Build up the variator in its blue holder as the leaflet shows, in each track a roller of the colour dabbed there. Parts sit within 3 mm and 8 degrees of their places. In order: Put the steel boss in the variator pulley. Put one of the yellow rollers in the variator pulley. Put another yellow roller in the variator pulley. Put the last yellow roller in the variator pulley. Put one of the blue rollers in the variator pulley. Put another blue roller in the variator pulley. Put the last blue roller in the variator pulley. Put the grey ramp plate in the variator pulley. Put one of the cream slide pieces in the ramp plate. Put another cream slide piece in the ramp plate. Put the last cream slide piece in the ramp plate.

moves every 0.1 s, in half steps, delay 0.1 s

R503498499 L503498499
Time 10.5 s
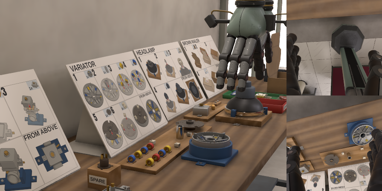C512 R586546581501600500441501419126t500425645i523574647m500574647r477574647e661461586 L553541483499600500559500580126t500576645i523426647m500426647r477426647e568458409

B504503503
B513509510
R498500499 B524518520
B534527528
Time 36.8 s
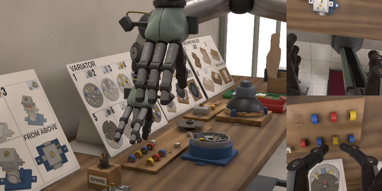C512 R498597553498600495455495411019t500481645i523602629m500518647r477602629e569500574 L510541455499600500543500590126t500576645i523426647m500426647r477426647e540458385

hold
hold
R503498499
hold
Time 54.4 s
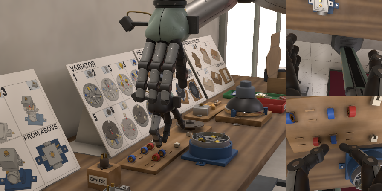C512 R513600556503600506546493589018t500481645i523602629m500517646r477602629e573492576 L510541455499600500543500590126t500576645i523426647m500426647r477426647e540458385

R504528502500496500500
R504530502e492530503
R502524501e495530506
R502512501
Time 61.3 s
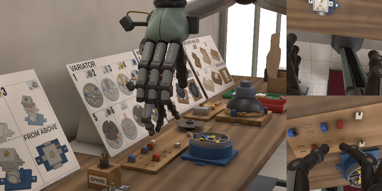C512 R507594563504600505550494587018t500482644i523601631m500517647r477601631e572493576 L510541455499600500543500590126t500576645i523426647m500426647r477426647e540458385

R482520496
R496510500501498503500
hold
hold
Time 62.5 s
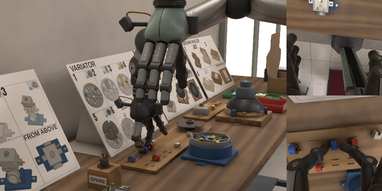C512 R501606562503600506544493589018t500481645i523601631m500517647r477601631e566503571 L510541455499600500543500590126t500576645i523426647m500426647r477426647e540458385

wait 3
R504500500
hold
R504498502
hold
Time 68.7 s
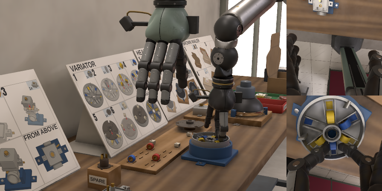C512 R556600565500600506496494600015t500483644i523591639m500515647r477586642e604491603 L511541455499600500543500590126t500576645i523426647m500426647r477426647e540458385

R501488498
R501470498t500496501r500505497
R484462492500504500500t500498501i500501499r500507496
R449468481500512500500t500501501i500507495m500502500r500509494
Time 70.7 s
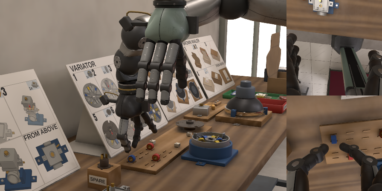C512 R492599544503600506545493589019t500480645i523603629m500517647r477602630e559502555 L510541455499600500543500590126t500576645i523426647m500426647r477426647e540458385

Rr500502498
hold
hold
R505498504
hold
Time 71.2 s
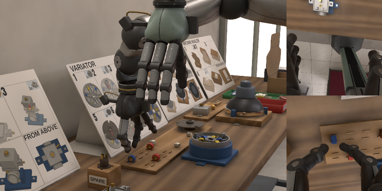C512 R492599544503600506545493589019t500480645i523603629m500517647r477601631e559502555 L510541455499600500543500590126t500576645i523426647m500426647r477426647e540458385

hold
hold
R504514500500498500500
R504530500
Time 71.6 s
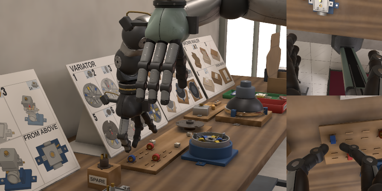C512 R492600544503600506545493589019t500480645i523603629m500517647r477601631e559502555 L510541455499600500543500590126t500576645i523426647m500426647r477426647e540458385

R504532502500498500500
R504526502
R503512499
hold
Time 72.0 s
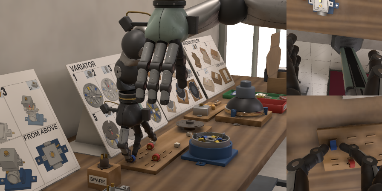C512 R492606545503600507544493589019t500480645i523603629m500517647r477601631e558506555 L510541455499600500543500590126t500576645i523426647m500426647r477426647e540458385

hold
hold
Rt500502500m500497500r500502498
Rt500505500m500494500
hold
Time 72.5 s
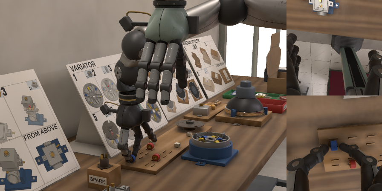C512 R492606544503600507544493589015t500482645i523603629m500515647r477601631e558506555 L510541455499600500543500590126t500576645i523426647m500426647r477426647e540458385

Rt500505500m500494499r500502498
Rt500505500m500494499
Rt500501500m500496499
Rt500504498i500496503m500492496r500500499
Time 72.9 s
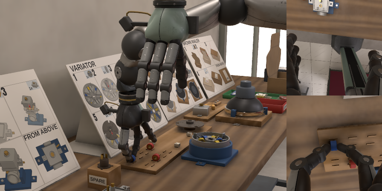C512 R492606544503600507544493589009t500485645i523603629m500512647r477600631e558506555 L510541455499600500543500590126t500576645i523426647m500426647r477426647e540458385

Ri500494505m500491496r500497503
R504496502t500506497i500494505m500490496r500495504
R504482502i500494505m500491497r500495503
R506464501t500506498i500494505r500496503
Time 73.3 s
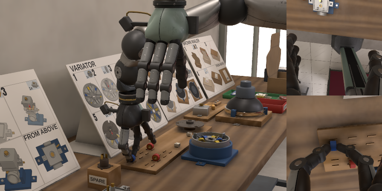C512 R492606544503600507544493589008t500485645i523597634m500511647r477595635e558506555 L510541455499600500543500590126t500576645i523426647m500426647r477426647e540458385

R514444502500508500500i500493505r500494504
R525430507497520501500i500494504r500493504
R544434514497538501500r500495503
R562450518499552502500i500496502r500496502e537460559
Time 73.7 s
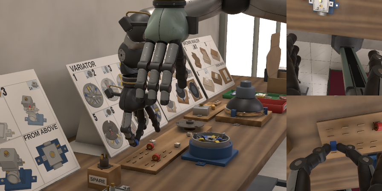C512 R495593545503600506553494584008t500485645i523589639m500511647r477588640e561499559 L510541455499600500543500590126t500576645i523426647m500426647r477426647e540458385

R570468519499558502500i500496502r500495502e540464561
R569484519498558499500e540476556
R569494519498560499500i500496502e538482551
R569498519498560499500e539494553
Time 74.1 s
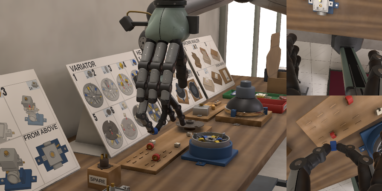C512 R510588549503600504584495554008t500485645i523585641m500511647r477582642e570491573 L510541455499600500543500590126t500576645i523426647m500426647r477426647e540458385

R566498520498558499500e541494550
R569500519498560499500e541488544
R569500519498560499500
R567500518499558497500
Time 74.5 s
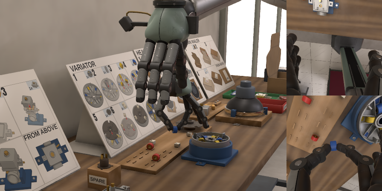C512 R524588553504600501599496512008t500485645i523583643m500511647r477582642e580488584 L510541455499600500543500590126t500576645i523426647m500426647r477426647e540458385

R569502519499558497500
R569504519499558497500e548502540
R567510518499552497500e547492533
R559514514499542497500e537500526
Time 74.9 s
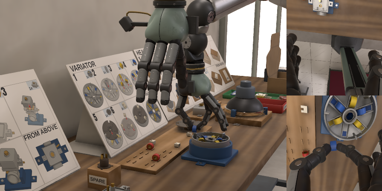C512 R538589557505600499595495469008t500485645i523583643m500511647r477582642e591490595 L510541455499600500543500590126t500576645i523426647m500426647r477426647e540458385

R541516510501526498500
R525516507501512498500
R514508504
R504502500500502500500
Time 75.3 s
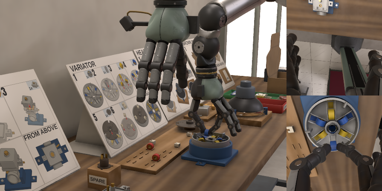C512 R546592559506600498588494453008t500485645i523583643m500511647r477582642e597490599 L511541455499600500543500590126t500576645i523426647m500426647r477426647e540458385

R503498499
hold
R503500499
R501512498498500499500
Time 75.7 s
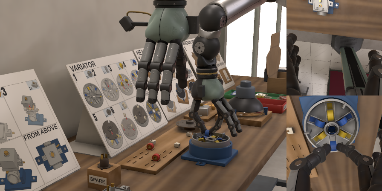C512 R547592559506600498588494453008t500485645i523583643m500511647r477582642e598491600 L511541455499600500543500590126t500576645i523426647m500426647r477426647e540458385

R500522500
R502526501498500499500
R503524499
R501518498
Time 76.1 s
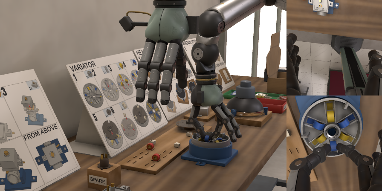C512 R546597559507600497588492453008t500485645i523583643m500511647r477582642e597493600 L510541455499600500543500590126t500576645i523426647m500426647r477426647e539458385

R503512499
R503504499
hold
hold
hold
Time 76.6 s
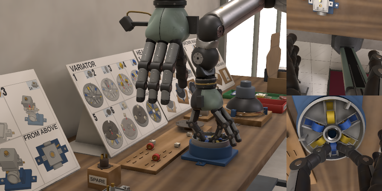C512 R546600559507600497588493453008t500486645i523583643m500511647r477582642e596495600 L510541455499600500543500590126t500576645i523426647m500426647r477426647e540458385

hold
R501500498
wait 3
Rt500503499m500495498
Rt500499500m500499500
Rm500501500
Rt500499500
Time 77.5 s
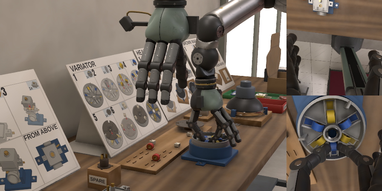C512 R546600559507600497588493453009t500485645i523583643m500511647r477582642e596495600 L510541455499600500543500590126t500576645i523426647m500426647r477426647e540458385

Rt500499500m500501500
Rt500498500m500501500
Rt500495500m500504500
Rt500494500
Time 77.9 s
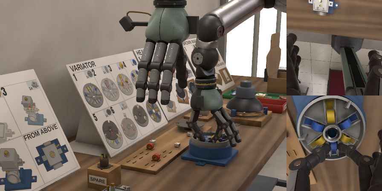C512 R546600558507600497588493453011t500484645i523583643m500513647r477582642e596495600 L510541455499600500543500590126t500576645i523426647m500426647r477426647e540458385

Rt500494500
hold
R502492501t500495501
R502480501
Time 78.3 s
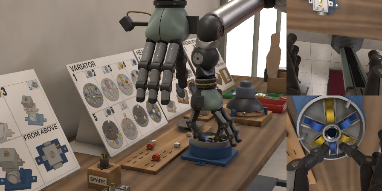C512 R546600558507600497588493453018t500481644i523583643m500516647r477582642e596495600 L510541455499600500543500590126t500576645i523426647m500426647r477426647e539458385

R502468501
R503460499t500501500i500507496m500501499r500507497
R503462499t500503500i500512492r500511494
R503472499t500504500i500513491r500512492
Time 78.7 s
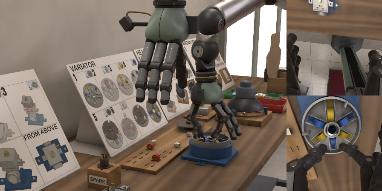C512 R546594559506600496588493453021t500477645i523584642m500517647r477584642e597492600 L510541455499600500543500590126t500576645i523426647m500426647r477426647e539458385

R503482499i500511492r500512491
Ri500507495r500510493
Ri500505497
Ri500504497r500503497
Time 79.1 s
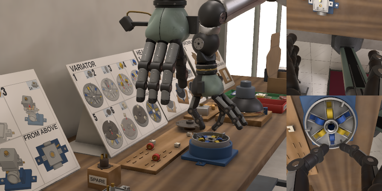C512 R546590558507600497588493453019t500481645i523598632m500517646r477599632e598490600 L510541455499600500543500590126t500576645i523426647m500426647r477426647e539458385

Rr500501499
Rt500497501i500501499m500503501
Rt500483505i500503497m500516504
Rt500463505i500503497m500536504
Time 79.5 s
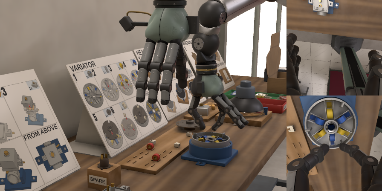C512 R546590559507600497588493453019t500481645i523600631m500518647r477602629e598490600 L510541455499600500543500590126t500576645i523426647m500426647r477426647e539458385

Rt500454501m500547500
Rt500460496i500503497m500540496
Rt500474495m500524495
Rt500485496
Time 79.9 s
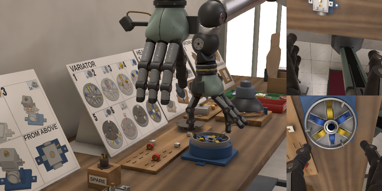C512 R546590559507600497588493453107t500440649i523600631m500564650r477602629e598490600 L510541455499600500543500590126t500576645i523426647m500426647r477426647e540458385

hold
hold
R500498509500506500500t500501499i500502498m500497500
R500500520500512500500t500506499m500493500
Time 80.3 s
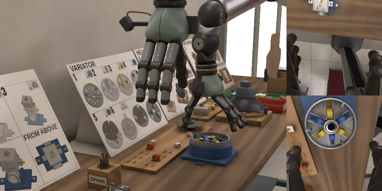C512 R546590559507600497588493452126t500425646i523600631m500574647r477602629e599490600 L510541455499600500543500590126t500576645i523426647m500426647r477426647e540458385

R500500533500518500500t500509499m500490500
R498500543502522501500t500510499m500490499e515500509
R498502552502526501500t500509500i500503497m500490500
R498502556502530501500t500508500m500490500
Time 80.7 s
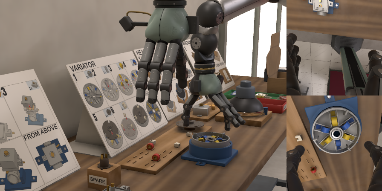C512 R545590567506600496579493440107t500436645i523599632m500561647r477602629e603491603 L510541455499600500543500590126t500576645i523426647m500426647r477426647e539458385

R497502558502532501500t500507500m500489500
R497502558504532502500t500506500m500489500
R497502558504532502500t500507500m500489498
R497502558502532501500t500507500m500489493
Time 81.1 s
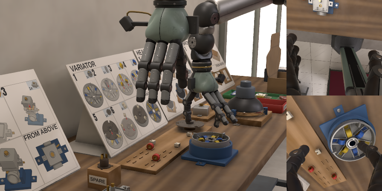C512 R545591578505600496565494424089t500443645i523599632m500550647r477602629e606493605 L510541455499600500543500590126t500576645i523426647m500426647r477426647e539458385

R496502560502532501500t500508500m500489489
R496502560502532501500t500509498m500490486
R497500558502530501500t500509495m500490490e507502503
R497500558502532501500t500509492m500490495
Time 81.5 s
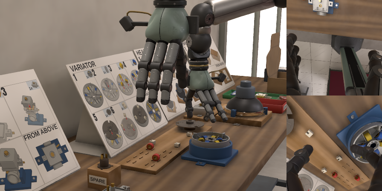C512 R544592591503600497545495411066t500451645i523599632m500534635r477602629e610495607 L511541455499600500543500590126t500576645i523426647m500426647r477426647e539458385

R495500557502532501500t500509490m500496499
R497502558502532501500t500509488m500496500
R497502558502532501500t500510491m500497500
R497502558501532503500t500508495
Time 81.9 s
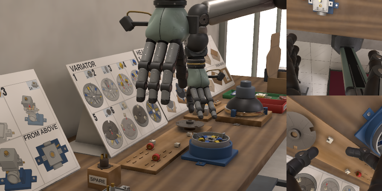C512 R543592606502600497519496402043t500465632i523599632m500526631r477602629e611497608 L511541455499600500543500590126t500576645i523426647m500426647r477426647e540458385

R495504559501530503500t500507498
R496508560502530501500t500496504i500503497m500497499r500499501
R496514556502526501500t500503500i500503498m500499500r500501500
R498516547502520501500m500501500
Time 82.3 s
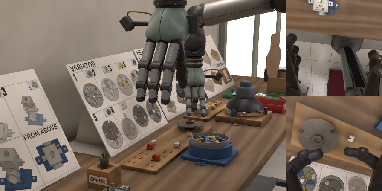C512 R542594618501600497499497400035t500471629i523599633m500524630r477602629e611499609 L511541455499600500543500590126t500576645i523426647m500426647r477426647e540458385

R500516533502512501500i500504496m500501500
R500512520502506501500
R501506507
Rt500501500
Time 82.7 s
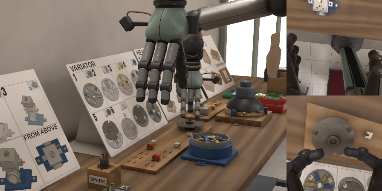C512 R541598626500600497488497401032t500474629i523602629m500524630r477602630e609502608 L511541455499600500543500590126t500576645i523426647m500426647r477426647e540458385

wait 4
R501498498
hold
hold
R502514496
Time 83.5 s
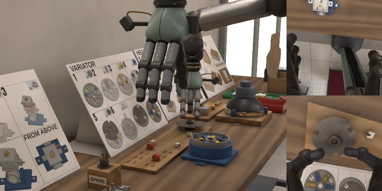C512 R541598626500600498488498401032t500474629i523603629m500524630r477602630e609502608 L511541455499600500543500590126t500576645i523426647m500426647r477426647e540458385

R501530494
R501538494500498500500e486512496
R502536496e486510496
R504526497e490512498
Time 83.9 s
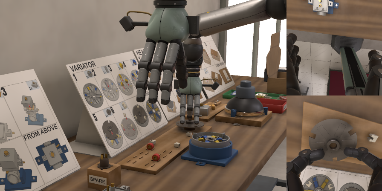C512 R541603625500600498489498401032t500474629i523603629m500524630r477602630e608504608 L511541455499600500543500590126t500576645i523426647m500426647r477426647e540458385

R503514499500500500500e490510498
Re492510498
R501500498
hold
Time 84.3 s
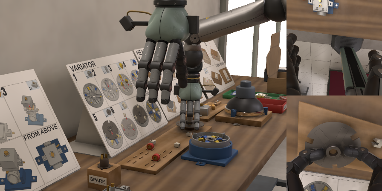C512 R541607625500600497489498401032t500474629i523603629m500524630r477602630e607506608 L511541455499600500543500590126t500576645i523426647m500426647r477426647e540458385

hold
Rt500501500m500499500r500501499
Rt500504500m500495500
hold
Rt500504501m500495501
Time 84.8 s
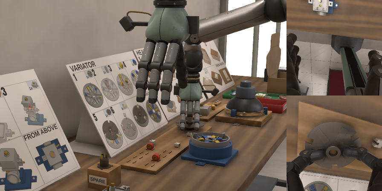C512 R541607625500600498489498401026t500477628i523603629m500520630r477601630e607506608 L511541455499600500543500590126t500576645i523426647m500426647r477426647e539458385

Rt500498501m500495501
Rm500498500
Rt500503498i500498502m500493496r500500499
Rt500509496i500495504m500487492r500497502
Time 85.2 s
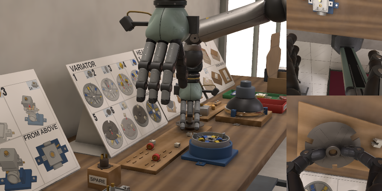C512 R541607625500600498489498401023t500476629i523603629m500517631r477601631e607506608 L511541455499600500543500590126t500576645i523426647m500426647r477426647e539458385

R503496499t500513494i500494505m500482489r500494505
R503480499t500511495i500494505r500494504
R503460495t500513495i500494505m500481490r500496503
R503438479500504500500i500493505r500497502
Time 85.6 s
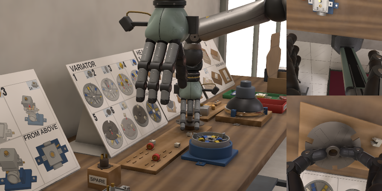C512 R541604625500600497489497401020t500479628i523596635m500516630r477590639e608505609 L510541455499600500543500590126t500576645i523426647m500426647r477426647e540458385

R507426461500508500500t500509496i500493504m500486493r500499501
R512436433500512500500t500510495i500493504m500484491
R514458407500518500500t500511495i500493504m500482490e519478502
R516480395500520500500t500512494i500493504m500480489e511486501
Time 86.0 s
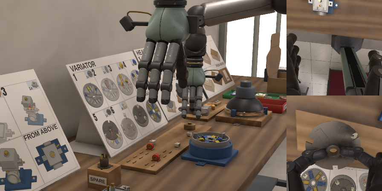C512 R542592614500600498482498402020t500479628i523588639m500517630r477589640e612500609 L511541455499600500543500590126t500576645i523426647m500426647r477426647e540458385

R517492393500520500500i500494503
R518498391498520499500i500494503e494492495
R517498393498520499500i500495503e486484491
R517498393498522499500e477484487
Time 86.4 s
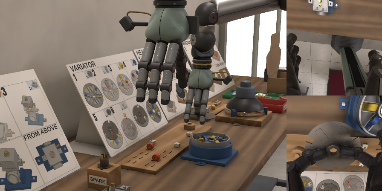C512 R546591589499600498465498406020t500479629i523580644m500517631r477589640e614496609 L510541455499600500543500590126t500576645i523426647m500426647r477426647e540458385

R517500393498520499500
R516508404500516500500
R513514420499514502500
R510518445497510501500
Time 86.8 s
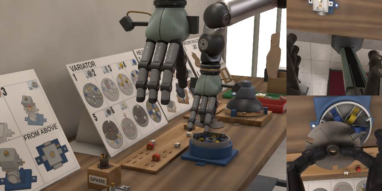C512 R549593568499600499453498412020t500479629i523578645m500517631r477589640e608496606 L510541455499600500543500590126t500576645i523426647m500426647r477426647e540458385

R505514469
R504508486
hold
R503498499
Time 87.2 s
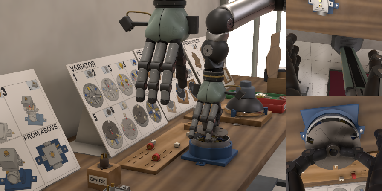C512 R549595564499600498452497413020t500479629i523578645m500517631r477589640e606498606 L510541455499600500543500590126t500576645i523426647m500426647r477426647e540458385

hold
hold
hold
R502498501
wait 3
R502508501495502491500
R500516500492502485500
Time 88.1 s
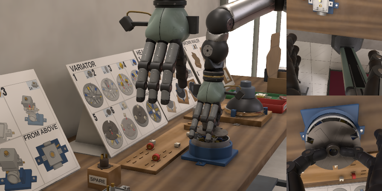C512 R549595564499600498452497413020t500479629i523578645m500517631r477589640e606498606 L510541455499600500543500590126t500576645i523426647m500426647r477426647e540458385

R500518500494502489500
R500514500497500496500
R503510499
R503508499
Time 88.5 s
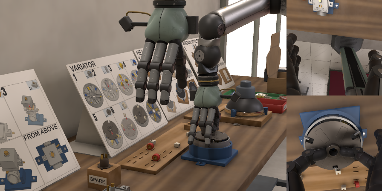C512 R549600564506600493450497413020t500479629i523578645m500517631r477589640e603500605 L510541455499600500543500590126t500576645i523426647m500426647r477426647e540458385

hold
hold
hold
R503498499
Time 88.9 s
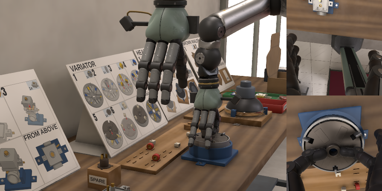C512 R549601564506600493451497413020t500479629i523578645m500517631r477589640e603501605 L511541455499600500543500590126t500576645i523426647m500426647r477426647e540458385

Rt500509495m500485491
Rt500503499m500494498
Rt500499500m500500501
Rm500501500
